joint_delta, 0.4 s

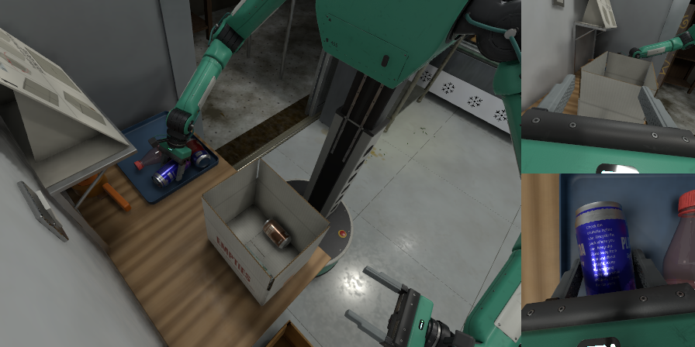R joints 12 39 -39 81 -146 46 16, 555 -344 828, 40 9 -91, 20 -98 -1, 70. L joints 4 49 -14 79 144 -76 76, 516 359 1107, 23 -97 0, -97 -23 0, 90. Torso joints 910. Base. Camera 794 288 1667, -47 -39 -79, -72 69 9

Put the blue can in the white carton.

R498499501502493498504494 B500500500
